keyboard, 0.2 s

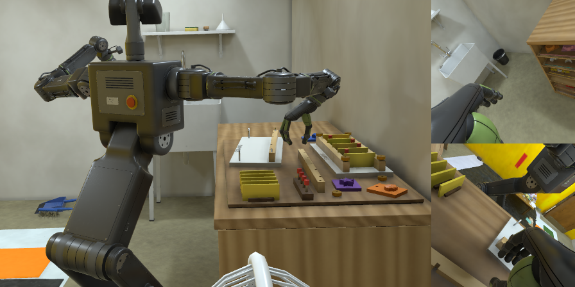R 263 344 1631, 0 100 0, -100 0 -2, 33, tips 15 22 124, 21 70 125, 4 71 125, -12 71 122, -27 73 109. L -442 208 2280, 0 100 0, -51 0 -86, 96, tips 15 12 123, 21 -106 124, 4 -106 125, -13 -107 122, -28 -104 102. Base. Camera 445, -1 21 98, 100 3 0

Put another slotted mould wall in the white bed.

R> d12 f2 s43 q1 x1
